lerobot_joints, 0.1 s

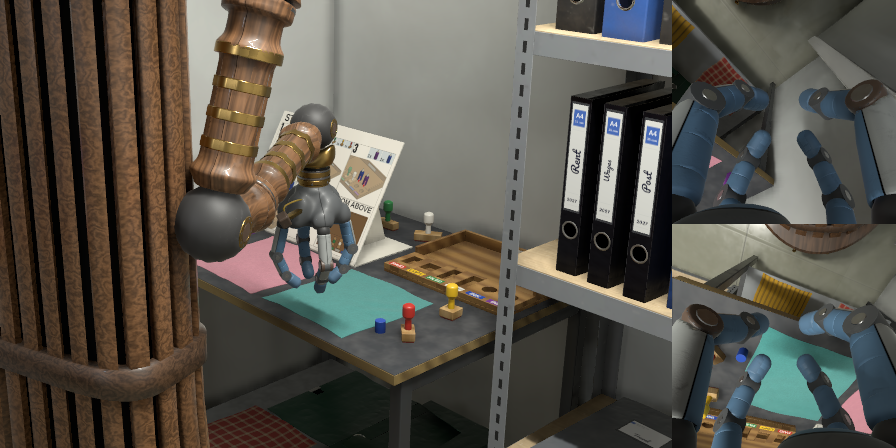R joints 7 -24 -20 125 -9 -101 -38, 340 -129 138, 0 0 -100, 67 75 0, 49, tips 0 -35 179, 35 0 178, 0 34 178, -34 0 178. L joints 5 -31 13 129 7 -99 -25, 285 347 139, 0 0 -100, -98 18 0, 50, tips 0 35 179, 35 0 179, 0 -35 179, -35 0 179. Torso joints 604. Base. Camera -1116 -1013 841, 82 47 -33, 50 -86 1
{"right_j1.pos": 6.5, "right_j2.pos": -24.2, "right_j3.pos": -20.5, "right_j4.pos": 124.6, "right_j5.pos": -8.7, "right_j6.pos": -101.5, "right_j7.pos": -37.7, "right_grip.pos": 25, "right_thumb_x.pos": 0.0, "right_thumb_y.pos": -34.6, "right_thumb_z.pos": 179.2, "right_index_x.pos": 34.5, "right_index_y.pos": 0.0, "right_index_z.pos": 178.5, "right_middle_x.pos": 0.0, "right_middle_y.pos": 34.5, "right_middle_z.pos": 178.5, "right_ring_x.pos": -34.5, "right_ring_y.pos": 0.0, "right_ring_z.pos": 178.5, "left_j1.pos": 5.0, "left_j2.pos": -30.9, "left_j3.pos": 12.9, "left_j4.pos": 129.4, "left_j5.pos": 6.6, "left_j6.pos": -98.8, "left_j7.pos": -25.4, "left_grip.pos": 26, "left_thumb_x.pos": 0.0, "left_thumb_y.pos": 34.8, "left_thumb_z.pos": 178.9, "left_index_x.pos": 34.7, "left_index_y.pos": 0.0, "left_index_z.pos": 178.9, "left_middle_x.pos": 0.0, "left_middle_y.pos": -34.7, "left_middle_z.pos": 178.9, "left_ring_x.pos": -34.8, "left_ring_y.pos": 0.0, "left_ring_z.pos": 178.9, "t1.pos": 604.1, "forward.pos": 0.0, "left.pos": 0.0, "turn_left.pos": 0.0}

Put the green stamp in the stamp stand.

{"right_j1.pos": 6.5, "right_j2.pos": -24.1, "right_j3.pos": -20.5, "right_j4.pos": 124.5, "right_j5.pos": -8.7, "right_j6.pos": -101.5, "right_j7.pos": -37.7, "right_grip.pos": 25, "right_thumb_x.pos": 0.0, "right_thumb_y.pos": -34.8, "right_thumb_z.pos": 179.3, "right_index_x.pos": 34.8, "right_index_y.pos": 0.0, "right_index_z.pos": 178.6, "right_middle_x.pos": 0.0, "right_middle_y.pos": 34.8, "right_middle_z.pos": 178.6, "right_ring_x.pos": -34.8, "right_ring_y.pos": 0.0, "right_ring_z.pos": 178.6, "left_j1.pos": 5.0, "left_j2.pos": -30.8, "left_j3.pos": 12.9, "left_j4.pos": 129.3, "left_j5.pos": 6.6, "left_j6.pos": -98.9, "left_j7.pos": -25.3, "left_grip.pos": 26, "left_thumb_x.pos": 0.0, "left_thumb_y.pos": 35.1, "left_thumb_z.pos": 178.4, "left_index_x.pos": 35.1, "left_index_y.pos": 0.0, "left_index_z.pos": 179.0, "left_middle_x.pos": 0.0, "left_middle_y.pos": -35.1, "left_middle_z.pos": 179.0, "left_ring_x.pos": -35.1, "left_ring_y.pos": 0.0, "left_ring_z.pos": 179.0, "t1.pos": 604.1, "forward.pos": 2.8, "left.pos": 1.4, "turn_left.pos": -0.5}
